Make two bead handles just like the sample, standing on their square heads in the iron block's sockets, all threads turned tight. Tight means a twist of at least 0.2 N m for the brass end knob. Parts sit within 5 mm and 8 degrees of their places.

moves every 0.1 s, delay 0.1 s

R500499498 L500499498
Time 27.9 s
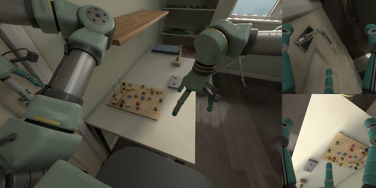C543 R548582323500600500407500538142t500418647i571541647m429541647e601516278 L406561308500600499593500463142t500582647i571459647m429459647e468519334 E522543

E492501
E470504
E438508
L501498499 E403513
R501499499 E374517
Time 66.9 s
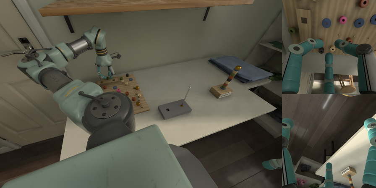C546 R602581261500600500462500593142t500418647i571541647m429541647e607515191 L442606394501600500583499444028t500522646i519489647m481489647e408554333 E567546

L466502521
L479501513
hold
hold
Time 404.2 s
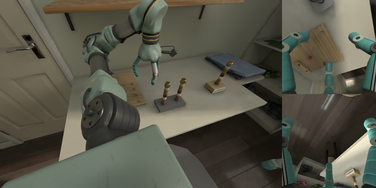C546 R602581261500600500462500593142t500418647i571541647m429541647e607515191 L508575351501600500533500405088t500552647i546474647m455474647e449551365 E567546

L478496495e478495489
hold
hold
hold
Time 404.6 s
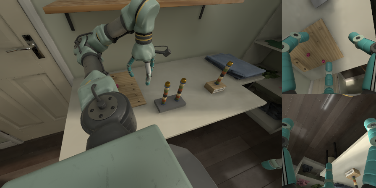C546 R602581261500600500462500593142t500418647i571541647m429541647e607515191 L502574350501600500533500405088t500552647i546474647m455474647e442550362 E567546

hold
L499498499
hold
hold
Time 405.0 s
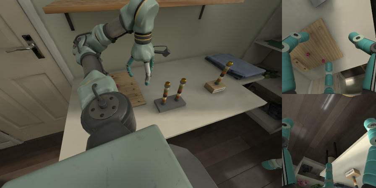C546 R602581261499600500462500593142t500418647i571541647m429541647e607515191 L501574350501600500533500405088t500552647i546474647m455474647e442550361 E567546

hold
hold
hold
hold
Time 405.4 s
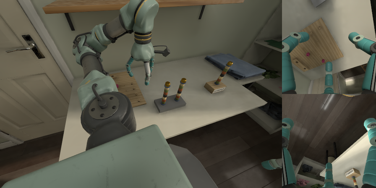C546 R602581261500600500462500593142t500418647i571541647m429541647e607515191 L501574350501600500533500406088t500552647i546474647m455474647e442550361 E567546

hold
hold
hold
hold
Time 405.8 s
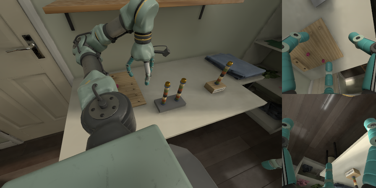C546 R602581261500600500462500593142t500418647i571541647m429541647e607515191 L501574350501600500533500406088t500552647i546474647m455474647e442550361 E567546

done
